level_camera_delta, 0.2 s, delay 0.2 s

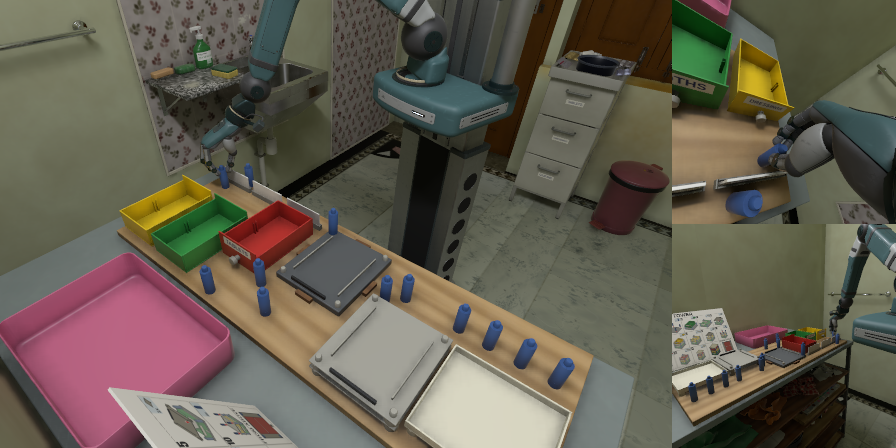R -296 567 935, 0 100 0, -97 0 -26, 13, tips 15 32 124, 24 59 125, 6 62 125. Base. Camera 1486, 1 63 78, 100 -2 0

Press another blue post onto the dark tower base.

R501495500500500500487t502523491i498489496m500488494
